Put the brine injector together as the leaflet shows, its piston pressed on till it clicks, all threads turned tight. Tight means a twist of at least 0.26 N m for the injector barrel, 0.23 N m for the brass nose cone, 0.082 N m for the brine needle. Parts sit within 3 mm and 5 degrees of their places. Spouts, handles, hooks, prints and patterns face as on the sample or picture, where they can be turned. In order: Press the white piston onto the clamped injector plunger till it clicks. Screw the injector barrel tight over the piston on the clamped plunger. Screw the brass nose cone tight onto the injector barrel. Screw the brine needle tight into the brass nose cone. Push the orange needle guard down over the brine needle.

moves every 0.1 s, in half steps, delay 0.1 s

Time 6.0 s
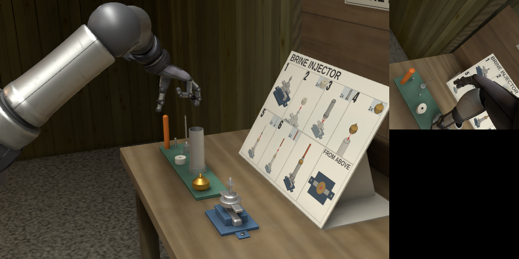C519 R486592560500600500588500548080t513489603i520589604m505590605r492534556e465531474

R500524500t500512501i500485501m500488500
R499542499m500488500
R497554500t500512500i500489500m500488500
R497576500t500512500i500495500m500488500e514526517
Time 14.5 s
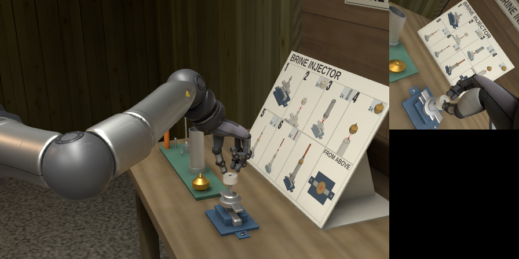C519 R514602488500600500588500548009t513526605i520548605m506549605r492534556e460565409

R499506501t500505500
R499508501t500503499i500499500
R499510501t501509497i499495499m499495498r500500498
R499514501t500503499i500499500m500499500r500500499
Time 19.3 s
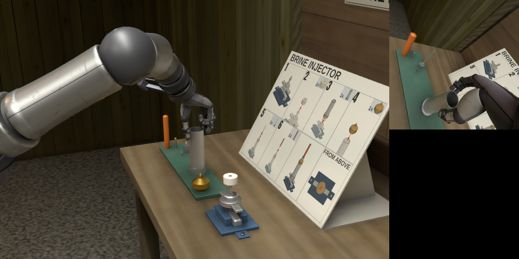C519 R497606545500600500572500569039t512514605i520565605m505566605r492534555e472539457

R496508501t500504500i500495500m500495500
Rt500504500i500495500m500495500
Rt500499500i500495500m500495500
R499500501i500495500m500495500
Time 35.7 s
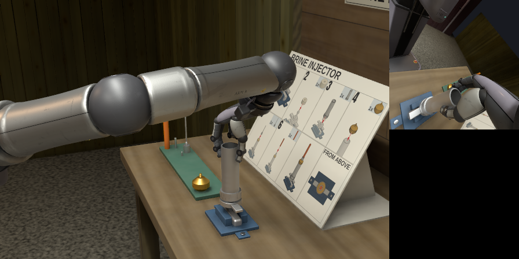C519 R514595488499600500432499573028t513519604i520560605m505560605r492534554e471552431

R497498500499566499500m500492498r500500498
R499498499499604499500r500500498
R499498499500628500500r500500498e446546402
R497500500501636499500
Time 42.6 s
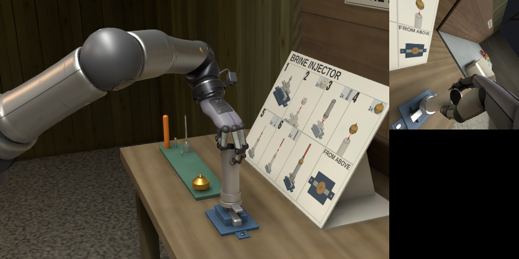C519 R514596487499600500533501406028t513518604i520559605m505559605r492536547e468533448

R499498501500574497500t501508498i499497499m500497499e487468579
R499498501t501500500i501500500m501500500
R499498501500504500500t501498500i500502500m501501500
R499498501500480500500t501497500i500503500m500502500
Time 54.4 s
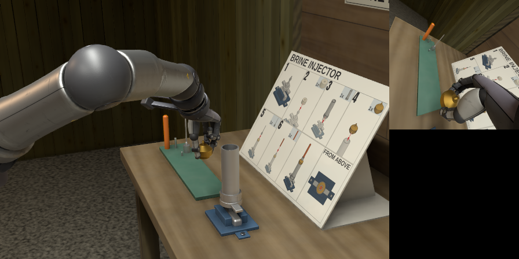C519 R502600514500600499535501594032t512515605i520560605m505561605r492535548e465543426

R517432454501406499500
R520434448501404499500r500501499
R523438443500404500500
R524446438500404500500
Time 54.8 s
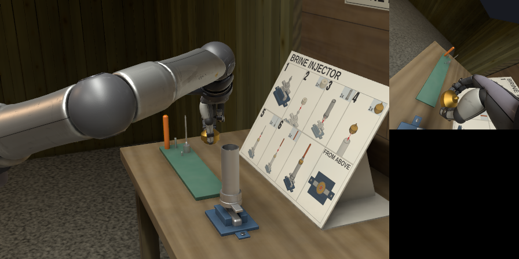C519 R506590506500600500486500599032t512515605i520560605m505561605r492536547e467549425

R526452434500404500500
R527460430500406500500
R526472431500410500500
R523486440499422499500
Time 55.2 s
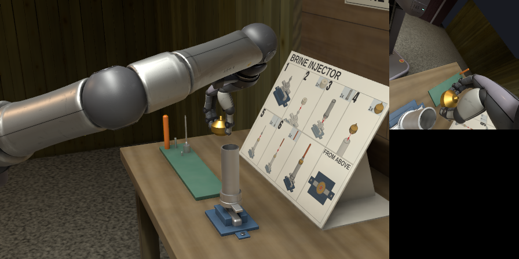C519 R511583494500600501435499576032t512515605i520560605m505561605r492536547e471548433

R517500457497438500500
R508510476497456500500
R502514490497472500500
R499510499499484499500
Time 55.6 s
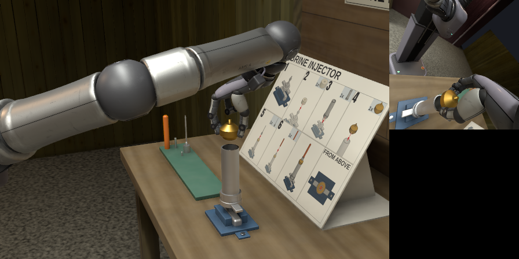C519 R514584488499600501414499551032t512515605i520560605m505561605r492536547e473548440

hold
hold
R497500500
hold
hold
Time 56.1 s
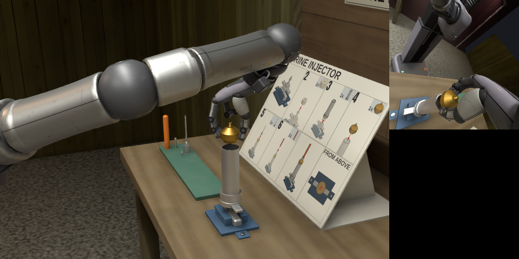C519 R514585488500600500413500549032t512515605i520560605m505561605r492536547e474549440

hold
R497504500t500516496
R497510500t500517496m500492498
R497514500501502499500i499492498
R497512500
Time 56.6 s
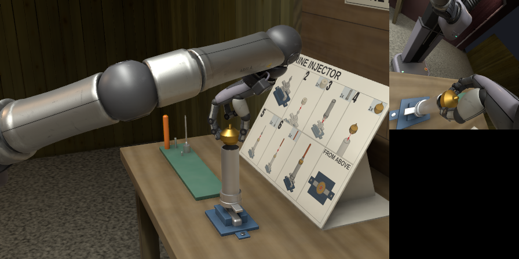C519 R514586488500600500413500550032t512516604i520560605m505561605r492536547e474549440

R497510500
R497506500500502500500
R499502501499516501500
R501496501497536500500e492508471
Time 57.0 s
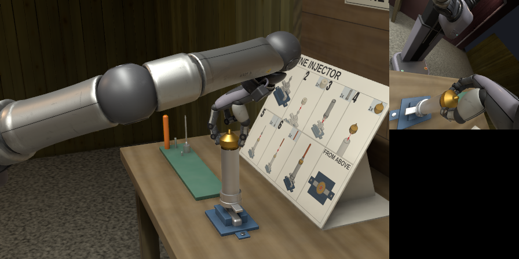C519 R513588488500600501415500553032t511516604i520561605m505561605r492536547e473550438

R501496501497574500500
R501496501499608499500
R500496500500630500500t502516497i499490498m500491497
R500496500503636500500
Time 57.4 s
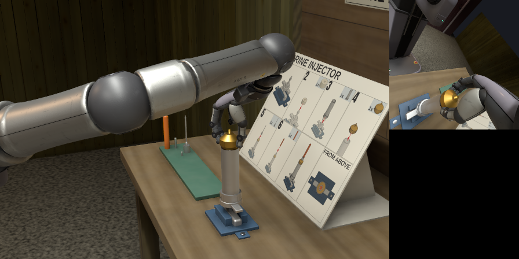C519 R514588488500600498456501590032t511517604i520561605m505562605r492536547e468552425

R500498500503638500500
R500498500501638499500
R499498501501638499500e469556450
R499496501501640499500
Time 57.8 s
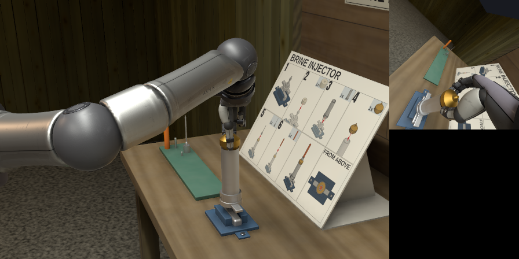C519 R514588488499600499527502596032t512517604i520561605m506562605r492536547e461560411

R500496500501640499500
R500496500500640497500
R499496501500640497500e519448534
R499496501500640497500
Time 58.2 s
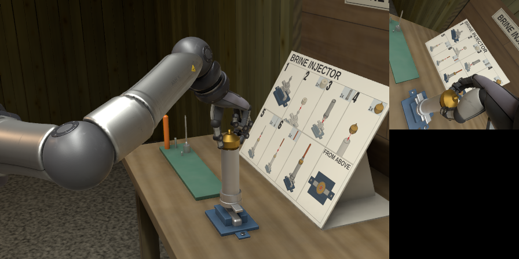C519 R514588488499600500594502534032t512517604i520561605m506562605r492536547e461558412

R499496501500640497500
R499496501500640497500t503515497
R497496500500640497500
R497498500499638499500e515416621
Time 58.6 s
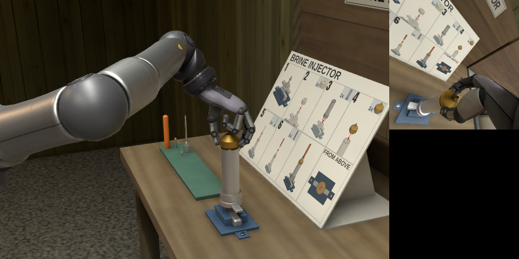C519 R514588488499600500588501452032t513516605i520561605m506561605r492536547e466543428

R499498501499638499500e499410633
R499498501499634499500e483412642
R499496501499616499500e478432628
R499496501500592497500t501512498i499493499m500494499e479458603
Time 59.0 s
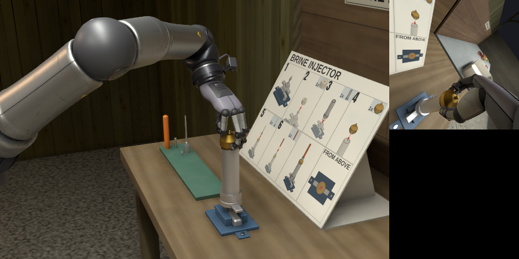C519 R514588487499600500526500403032t513516605i520560605m506561605r492536547e464528451

R499496501500554497500t500504500i500498500m500498500
R499496501501520499500t501499500i500501500m500501500
R497498503500490500500t501498500i500502500m500502500
R497498503500466500500t501497500i500503500m500503500
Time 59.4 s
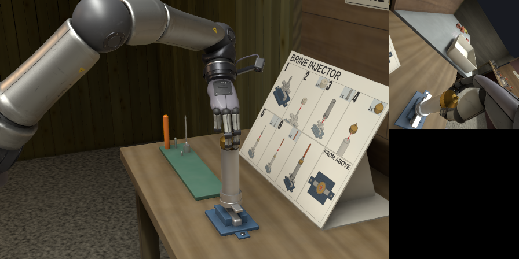C519 R514588487500600500503500400035t512514605i520562606m506562606r492536547e462526458

R496498501500428500500t501496500i500504500m500504500
R497498500500392500500t500496500i500506500m500505500r500499504e474482423
R497498500500368500500
R497498500500360500500r500499504e472512375
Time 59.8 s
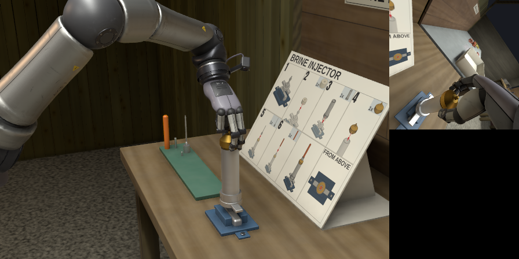C519 R514588487500600500548500412044t513510605i520567606m506567606r492535548e458523447

R497498503501358499500r500499505
R497498503501358499500e483566359
R496498504499368499500r500499504e501612361
R497498503499378499500e516648380
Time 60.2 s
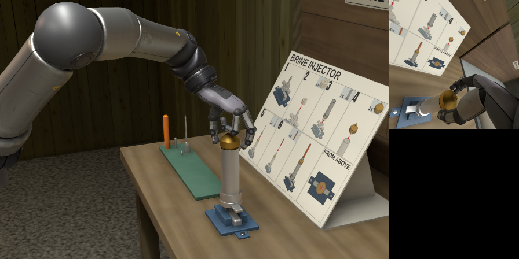C519 R514588487499600500599501490046t513509605i520569606m506569606r492534554e456533423

R498500504499382499500e522670407
R500500503500374500500t500501500e517662437
R500500497500366500500e509624463
R500500494500360500500
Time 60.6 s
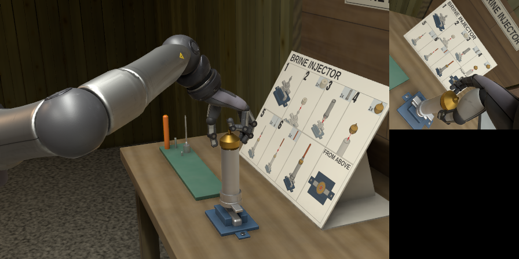C519 R513588488499600500585501553046t513510605i520569606m506569606r492533555e459560410

R500500494501358499500
R500498500501356499500
R500496503503356497500
R500496506503356497500
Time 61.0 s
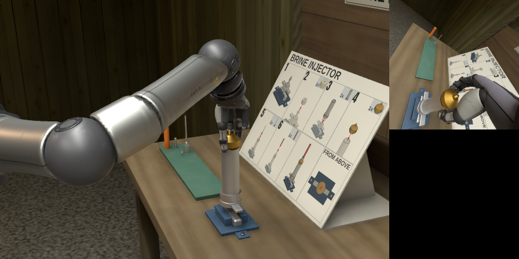C519 R514588487499600498505502600046t513510605i520569606m506569606r492533555e463557415

R500496506504366499500t500505500i500495500m500494500
R497496506503388500500
R497498506503420500500i500495500m500494500
R497498503501456499500t500504500i499494500m500499500
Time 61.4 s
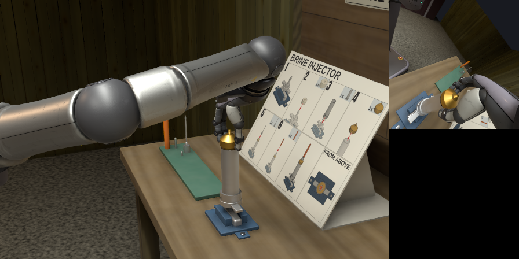C519 R514588488500600500443500582038t513514605i520565606m506564606r492533555e470550430

Rt500504500i500494500
Rt500499500i500497500
Rt500505499i500497499m500496499
Rt500512498i499494499m500493498r500500498
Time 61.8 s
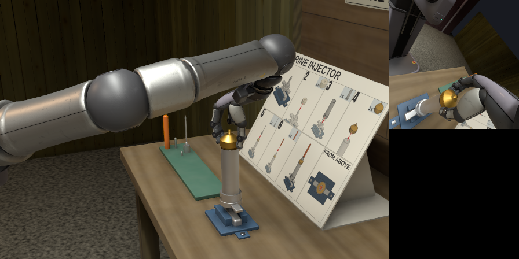C519 R514588488500600500433500574034t513516605i520562606m506562605r492533555e471550432

R499498499500508500500t501517496i499492498m499491497
R499498499500524500500r500500497
R497498500500554500500t501516497i499490498m500491498
R497498500497592500500r500500498e464528424
R499498499500622500500r500500498
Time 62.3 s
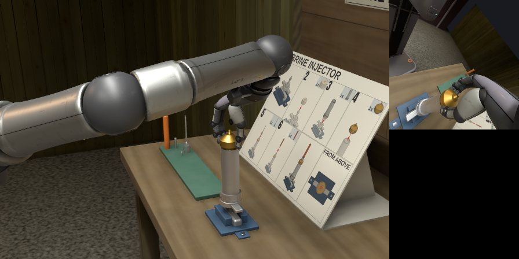C519 R514588488500600500449500586032t512517604i520562605m505562605r492533552e468551424

R499498499500636500500r500500498
R497498500501640499500
R499498501501638499500m499490497r500500498
R499498501501638499500e484544471
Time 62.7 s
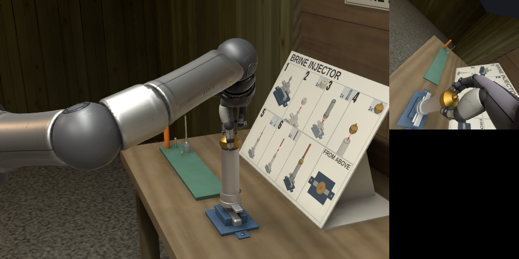C519 R514588487499600499537502593032t512517605i521562606m506562606r492533550e460560411

R499498501501640499500
R499498501501644499500t503515496r500501498
R499498501500644497500
R499498501500644497500
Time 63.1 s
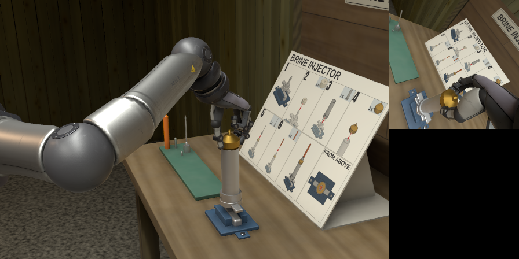C519 R514588488498600500590501543032t512517605i521562606m505562605r492534548e461559412

R499498501500644497500
R499498501499644499500r499501499
R499498501499644499500
R497500503499642499500e516418625
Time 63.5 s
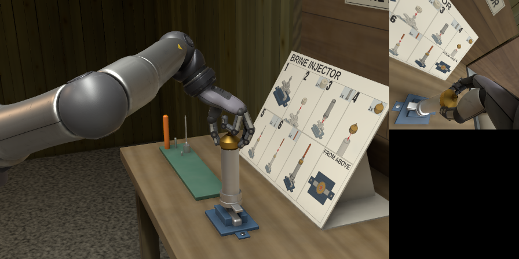C519 R514588487499600500591501458032t513516604i521561605m505561605r492535547e466542428

R497500503499642499500e499414636
R499498501499634499500e485420638
R499498501499614499500e480440621
R500498503500582497500t501510498i499495499m500496499r500501500e482462591
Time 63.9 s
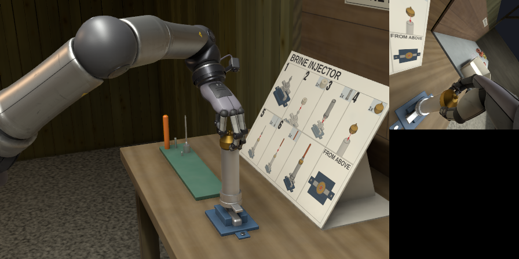C519 R514588487499600500529500404032t513516604i520561605m505561605r491535547e464529452

Rt500502500i500499500m500499500r500501500
R499498501501510499500t501499500i500501500m500501500r500499500e485482525
R499498501500484500500t501498500i500503500m500502500r500499500
R499498501500456500500t501497500i500504500m500503500
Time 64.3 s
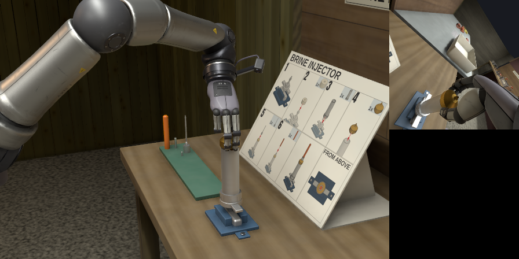C519 R514588487500600500504500400035t512514604i521562606m505562605r491535547e462525458

R499498501500416500500t501495500i500507500m500506500r500500501e479482446
R497498500500384500500t500496500i500505500m500506500r500499504e474488409
R496496501500364500500t500498500r500500506
R496496501500358500500m500501500r500500506e474520368
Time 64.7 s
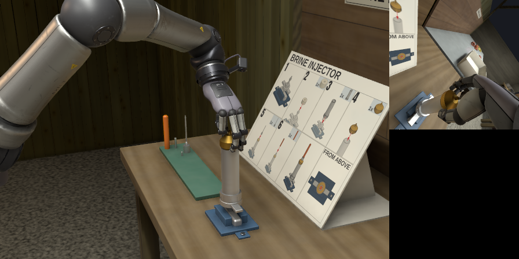C519 R514588487500600500554500416045t513510604i521568606m505568605r491534549e458523446

R497498503500358500500r501500505
R497498503501362499500e488580357
R497498503501372499500e506628364
R497498503501380499500e520660387
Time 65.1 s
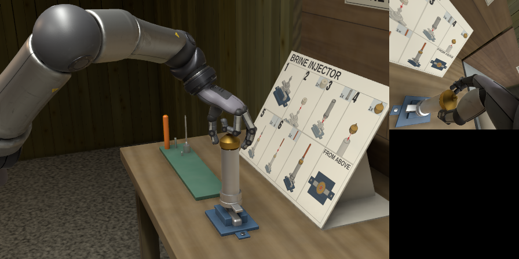C519 R514588487499600501599501485046t513510604i520569606m505568605r492534555e456535421

R498500504499380499500e522674416
R499500501499372499500e516654447
R500502497499364499500e509610472
R502500493500358500500
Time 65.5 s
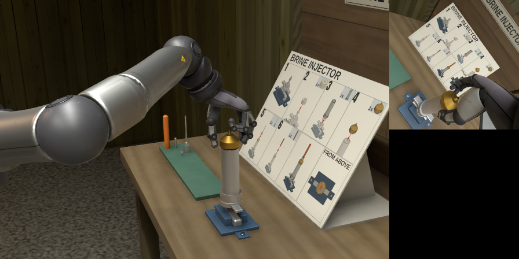C519 R513588488499600500582501558046t513510604i520569606m505568605r492534555e459561410

R500500497501356499500
R501496501501356499500
R500496503503356497500
R498496504503356497500t500502500i499498500m500498500
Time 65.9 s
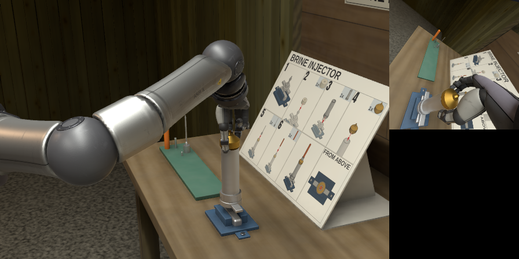C519 R514589487499600498498502600046t513510604i520569606m505568605r492534555e464557416

R497496506504372499500t500505500i499495500m500495500
R498496507503396500500t500505500m500495500
R498498504503432500500t500505500i500495500m500495500
Rt500504500i500495500m500495500
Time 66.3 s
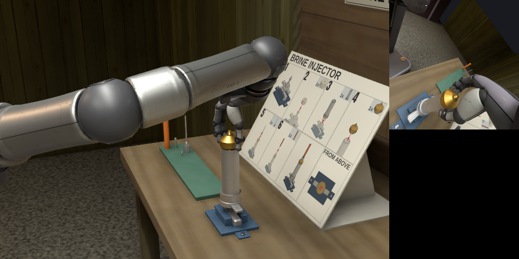C519 R514588488500600500440500580037t513514604i520564606m505564605r492534555e471551430

R497498500500488500500t500504500i500494500m500495500
Rt500501500i500498500m500499500
Rt500507499i500496499m500497499r500500499
Rt501514497i499494498m500494497r500500498
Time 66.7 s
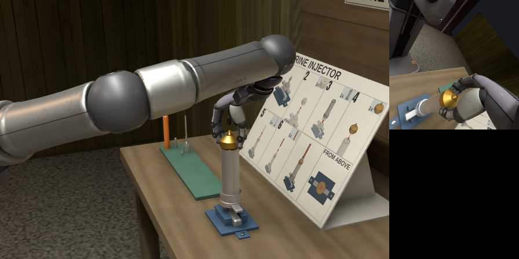C519 R514588488499600500433500574034t513515605i520562606m505562606r492534555e471550432

R499498499499512499500t501516497i499492498m500493497
R497498500499530499500t501516496i499491498m500492497r500500498
R499498499499566499500t501516497r500500498
R499498499499602499500r500500498e461536415
